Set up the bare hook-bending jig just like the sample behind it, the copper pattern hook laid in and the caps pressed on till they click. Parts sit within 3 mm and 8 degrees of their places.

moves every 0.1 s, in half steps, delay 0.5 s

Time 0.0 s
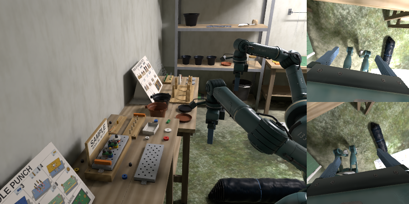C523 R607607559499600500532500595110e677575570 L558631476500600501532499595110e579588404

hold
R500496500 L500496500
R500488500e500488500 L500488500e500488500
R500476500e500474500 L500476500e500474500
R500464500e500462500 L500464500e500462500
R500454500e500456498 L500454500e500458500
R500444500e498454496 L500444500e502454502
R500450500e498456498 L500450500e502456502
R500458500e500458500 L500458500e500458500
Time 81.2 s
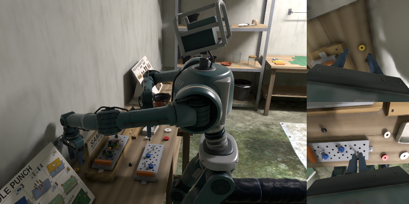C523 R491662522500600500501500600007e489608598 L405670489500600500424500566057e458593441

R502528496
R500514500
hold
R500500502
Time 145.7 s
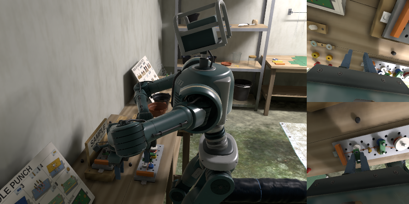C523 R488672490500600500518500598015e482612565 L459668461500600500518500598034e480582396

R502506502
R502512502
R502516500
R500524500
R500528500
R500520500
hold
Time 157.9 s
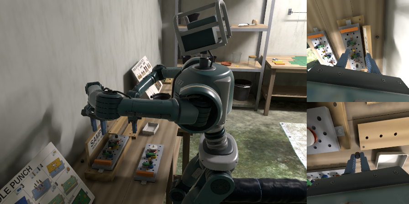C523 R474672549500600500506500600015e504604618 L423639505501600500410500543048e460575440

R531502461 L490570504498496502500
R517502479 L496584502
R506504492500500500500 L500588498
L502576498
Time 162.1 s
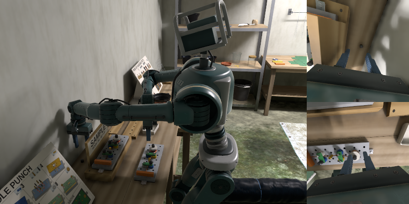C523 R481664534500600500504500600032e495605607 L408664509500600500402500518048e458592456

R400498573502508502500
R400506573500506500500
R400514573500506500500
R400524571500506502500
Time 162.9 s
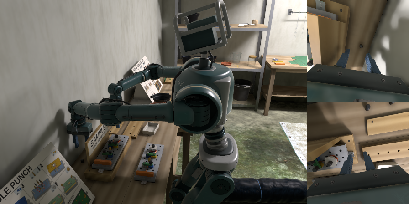C523 R440662563501600500513500599032e497600612 L408664509500600500402500518048e458592456

R473544517
R488538506
R494530500
R500516500
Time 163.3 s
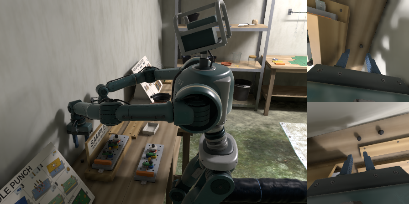C523 R421670576501600500517500599032e491603602 L407664509500600500402500518048e458592456

hold
R500500500500502500500
hold
hold
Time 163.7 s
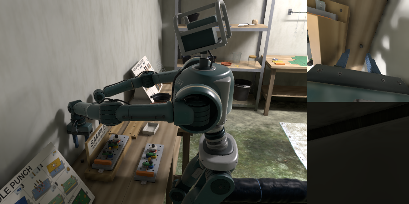C523 R417679578500600500518500598032e489608596 L407664509500600500402500518048e458592456

hold
R498518500
R498532498
R498532498
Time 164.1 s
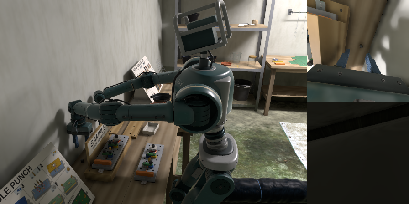C523 R417679578500600500518500598032e489608596 L408664509500600500402500518048e458592456

R500522500
hold
hold
R498500500
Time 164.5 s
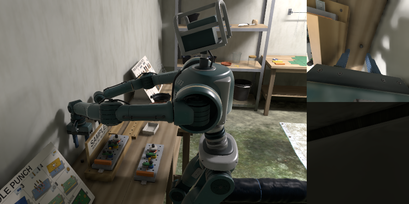C523 R417683578500600500519500598032e488610594 L408664509500600500402500518048e458592456

hold
hold
R502500500500500500468
hold
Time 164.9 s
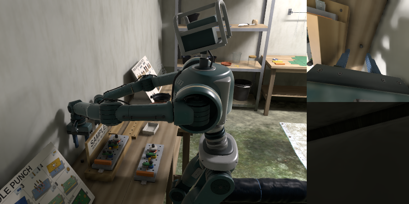C523 R417685578500600500519500598032e488611593 L408664509500600500402500518048e458592456

hold
hold
hold
hold
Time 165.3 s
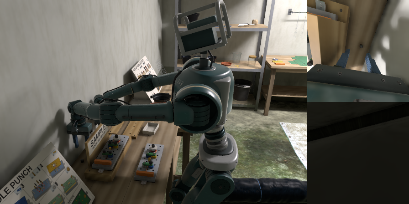C523 R417685578500600500519500598032e488611593 L408664509500600500402500518048e458592456

hold
hold
R498496500
R498478500
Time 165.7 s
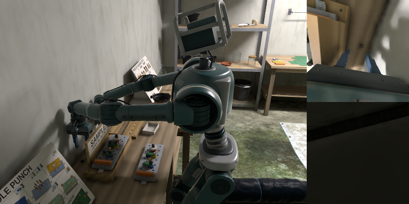C523 R417685578500600500519500598022e488611593 L408664509500600500402500518048e458592456

R502460498
R514454494500498500500
R530460487e520472547
R559464472498496500500
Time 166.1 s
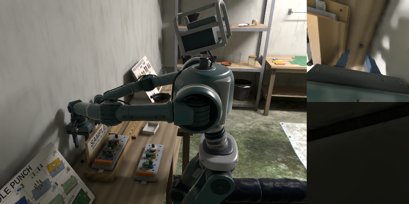C523 R417685578500600500519500598015e488611593 L408664509500600500402500518048e458592456

R585470457498496500500
R600472447500494498500
R600476441500494498500
R598480435500494498500e523490529
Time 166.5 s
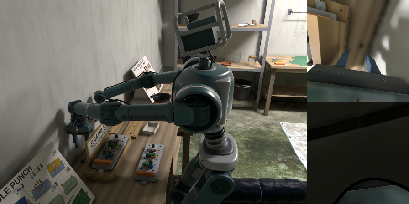C523 R420677577499600500518500598015e490606600 L408664509500600500402500518048e458592456

R594484431498494498500e513492516
R591490425498494498500
R589496421500496498500
R585500415500494498500
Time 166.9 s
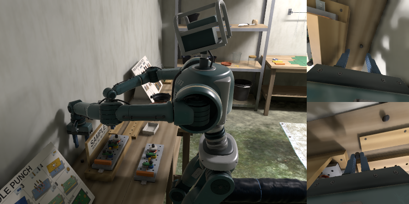C523 R440670567499600500514500599015e499604613 L408664509500600500402500518048e458592456

R579502411500494498500
R575504408500494498500e465512455
R569504406500494500500
R563504402498494500500
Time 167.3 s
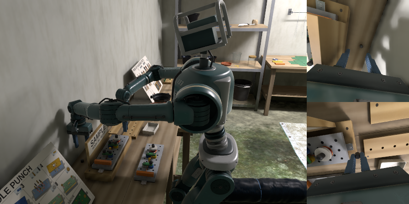C523 R460668552499600500510500600015e500603615 L408664509500600500402500518048e458592456

R559506404498494500500
R549508414500496500500
R536508429500496500500
R524506453
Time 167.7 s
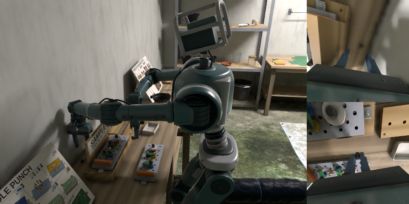C523 R478669530500600500505500600015e494607605 L408664509500600500402500518048e458592456

R513506472
R506506486
R502504496
R500502500
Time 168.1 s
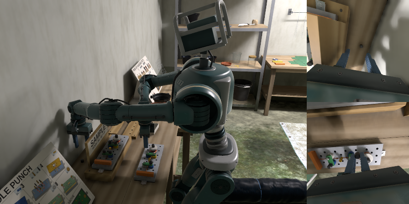C523 R487670514500600501502499600015e487612589 L408664509500600500402500518048e458592456

hold
hold
hold
hold
